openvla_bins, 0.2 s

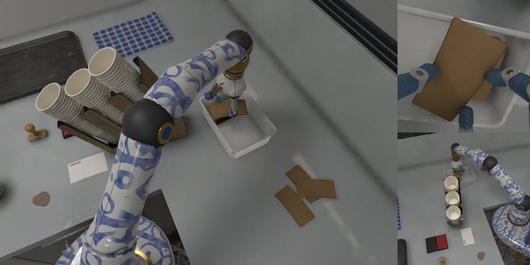R 99 -98 880, 0 47 88, -15 -87 47, 58, tips 0 -41 147, 29 20 146, -29 20 146. Base. Camera 831, -3 -52 -86

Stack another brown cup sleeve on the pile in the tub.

117 120 133 129 110 94 79 128 128 128 128 128 128 128 128 128 128 128 128
